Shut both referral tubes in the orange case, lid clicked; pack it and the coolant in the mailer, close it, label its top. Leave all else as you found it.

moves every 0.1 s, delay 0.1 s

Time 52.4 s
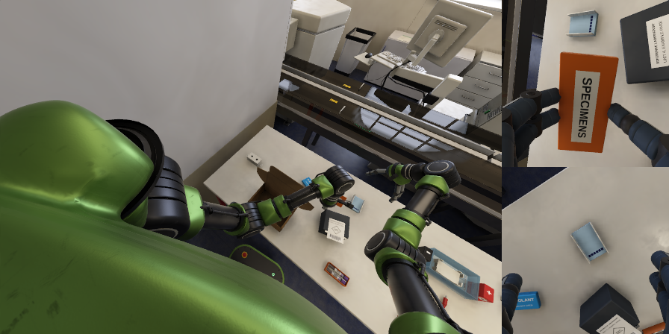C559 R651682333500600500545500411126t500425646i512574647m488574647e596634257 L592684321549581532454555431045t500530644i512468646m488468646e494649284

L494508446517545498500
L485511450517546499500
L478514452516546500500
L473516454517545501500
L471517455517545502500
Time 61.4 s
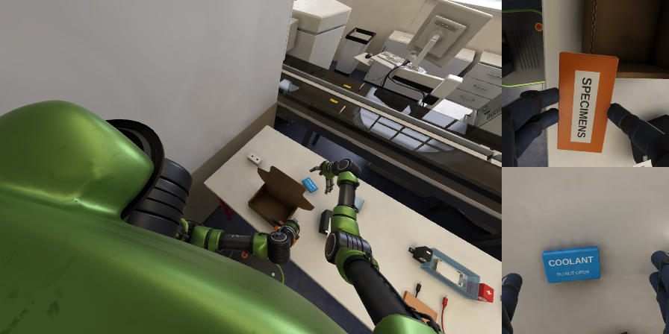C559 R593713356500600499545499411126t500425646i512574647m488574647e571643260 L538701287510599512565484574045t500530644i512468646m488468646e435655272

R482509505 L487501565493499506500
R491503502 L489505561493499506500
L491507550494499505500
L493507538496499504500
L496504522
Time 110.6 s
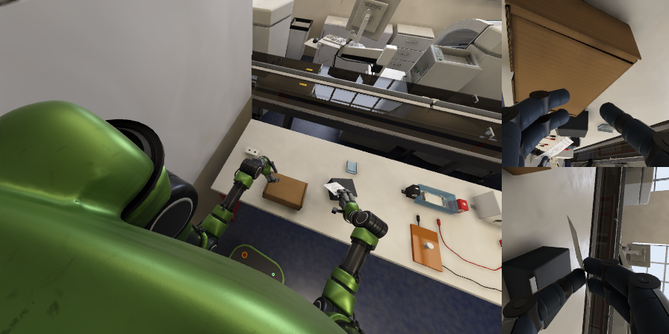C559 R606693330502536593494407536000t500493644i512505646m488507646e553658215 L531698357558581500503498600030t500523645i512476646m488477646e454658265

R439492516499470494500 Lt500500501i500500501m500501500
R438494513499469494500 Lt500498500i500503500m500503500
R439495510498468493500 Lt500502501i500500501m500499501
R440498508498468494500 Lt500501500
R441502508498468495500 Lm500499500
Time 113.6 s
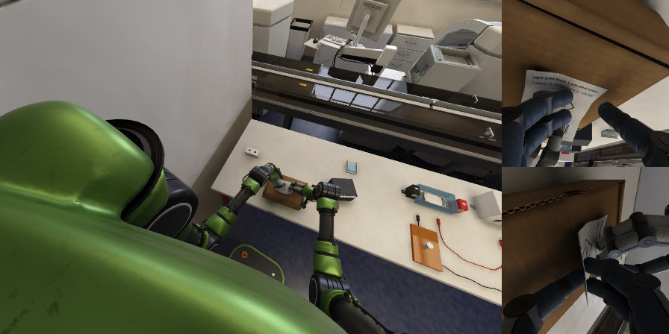C559 R554707342442561554439423521000t500492645i512505646m488506646e557656232 L541709354559581500503497600025t500522645i512479646m488479646e455658268

Rm500496498
L500505499501500501500
hold
Li500499502
hold
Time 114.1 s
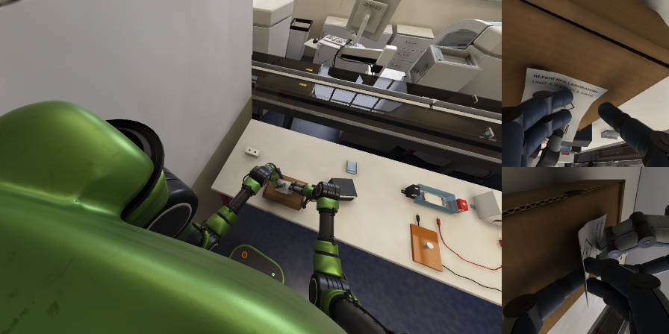C559 R554707342442561554439423521000t500492645i512505646m488506646e557656232 L541709354559581500503497600025t500522645i512479646m488479646e456658268

Rt500504498i500494497m500497498
Rt500501499i500498499m500499499
Rt500499500i500501500m500501500
Rt500498500i500502500m500502500
Rt500496500i500504500m500504500 Li500499502
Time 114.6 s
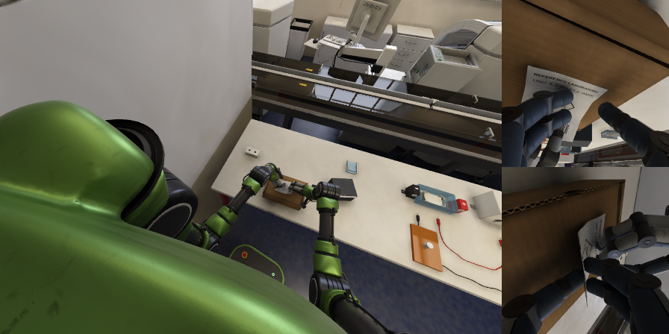C559 R554707342442561554439423521000t500492645i512506647m488507646e557656232 L541709354559581500503497600025t500522645i512479646m488479646e456658268

Rt500495500i500505500m500505500 Li500498503
Rt500493501i500507500m500506501
Rt500493501i500506500m500505501
Rt500494501
Rt500495500
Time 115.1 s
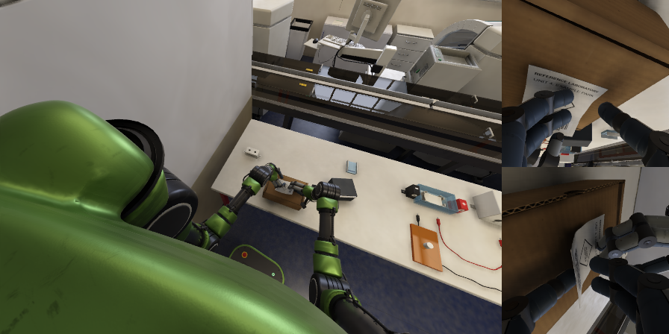C559 R554707342442561554439423521011t500485645i512513646m488513646e557656232 L541709354559581500503497600025t500522645i512480647m488479646e456658268

Li500497502
R501500500498501496500t500499500m500501500
R502500499496501492500
R503500499494501487500t500501500 L500506499
R506500498493500484500t500502500 Li500496502
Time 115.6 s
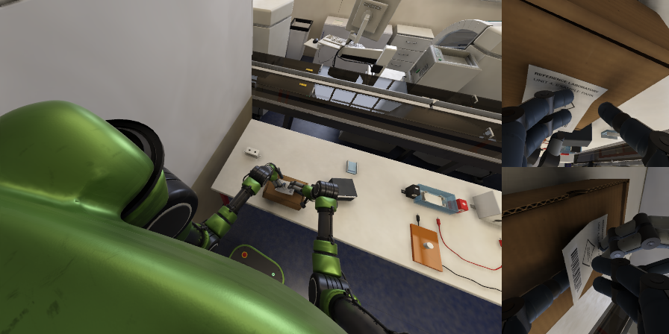C559 R554707342446565552435427524017t500480646i512515647m488515646e556656233 L541709354559581500503497600025t500522645i512480647m488479646e456658268

R509499497494500483500
R512498495494501484500t500501500
R516498493495501486500
R517498490495501487500 L498507498
R513499484496500490500t500500499 Li500499501
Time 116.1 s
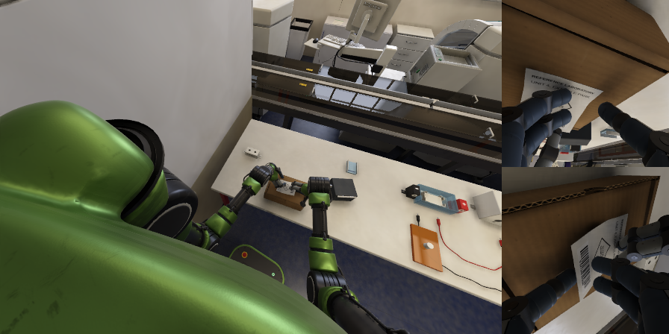C559 R558707341461579547422444529014t500484646i512515647m488515646e555655234 L542709354559581501503497600026t500522645i512478647m488479646e456658268

R505500477497500493500t500501500
R499500471
R495501467
R495503471
R496506479 Li500499501
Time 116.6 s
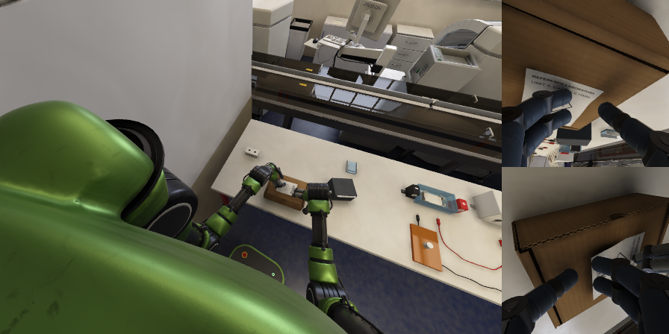C559 R560707332469584544417453531014t500484646i512515647m488515646e554657227 L541709355559581500503497600026t500522645i512478647m488479646e456658268

R497509489
R498511496
R499509499 Li500499502
hold
R498505500t500496501
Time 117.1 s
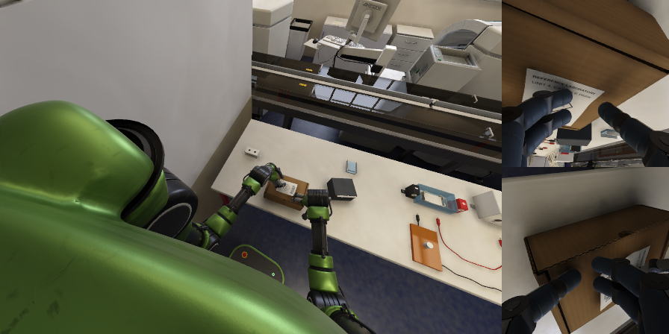C559 R560710327469584544417453531010t500488644i512515647m488515646e553658222 L541709355559581501503497600026t500522645i512479647m488479646e455658269

Rt500495502
Rt500493502
Rt500493503 Li500499501
Rt500492503 L497506499
Rt500491503 L496505500
R498505500t500490504 L499504498
L507504495
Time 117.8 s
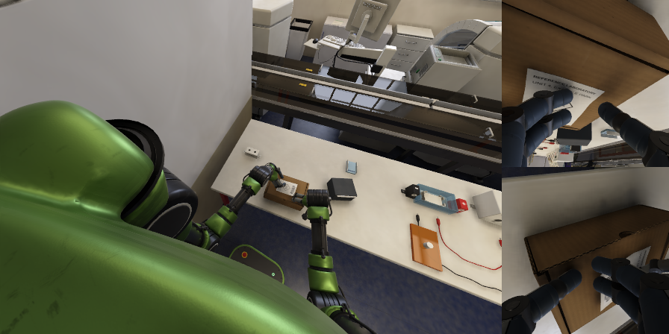C559 R560710326469584544417453531010t500488644i512515647m488515646e553658222 L541709355559581501503497600026t500522645i512479647m488479646e455658269

Rt500489504 L515504492
Rt500488504 L522503491
L525503490
Rt500488504 L525503490i500494502
L525503489
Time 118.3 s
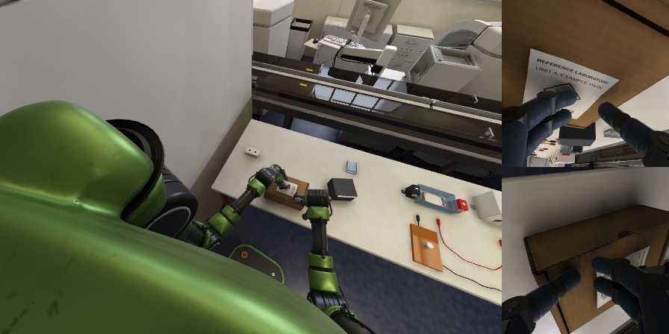C559 R560710326469584544417453531011t500486644i512515647m488515646e554658222 L547709352558581501503497600024t500522645i512483646m488479646e457658270

Rt500487504 L525504489i500491503
L525503490i500491503
Rt500486505 L523503490i500491503
Rt500485505 L517497492i500491503
L507487495i500491503
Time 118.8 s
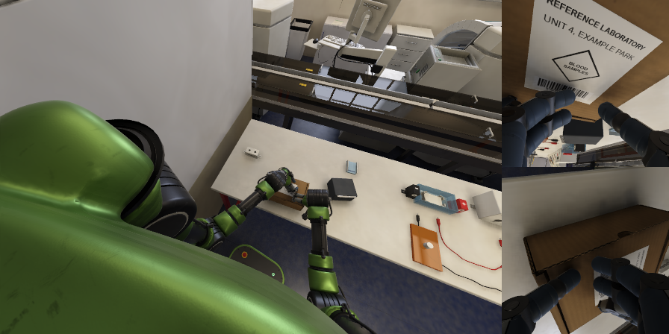C559 R560710326469584544417453531012t500486645i512515647m488515646e553658222 L558709348558581501503496600025t500522645i512481646m488479646e460658273

R500500499t500484504 L494475499i500492502
R503489498 L479465500i500500499
R507475491t500484504 L465462499i500504498
R512462481t500488503 L456463497i500505498
R514454473t500503499 L452466496i500504499
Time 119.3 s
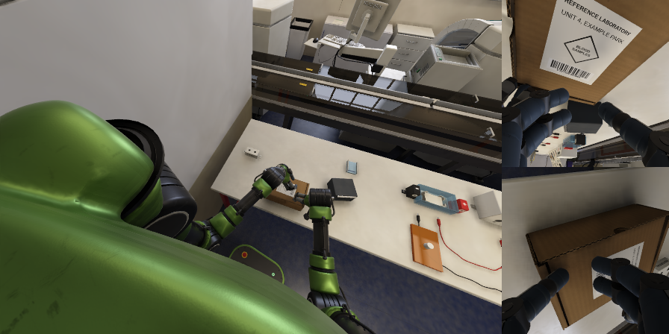C559 R560707325469584543417453531024t500474648i512515647m488515646e553657220 L553699346558581501503497600028t500522645i512475647m488479646e457658270

R514455468t500511497 L454470495
R513461471t500512497 L460475496
R511470477 L469481498
R508479485t500504499 L479487499
L489493500
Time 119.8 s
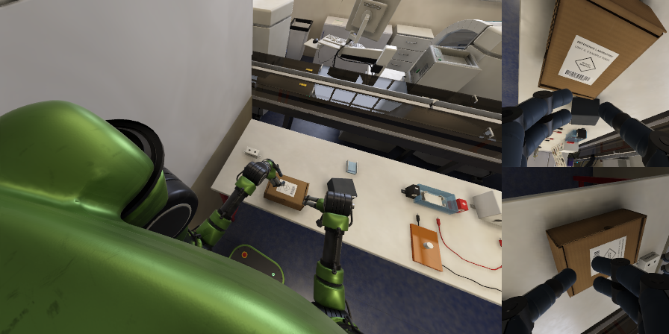C559 R567688314469584544417453531015t500483646i512515647m488515646e552658214 L535686346558581501503496600026t500522645i512479646m488479646e450657261

hold
hold
hold
hold
hold
hold
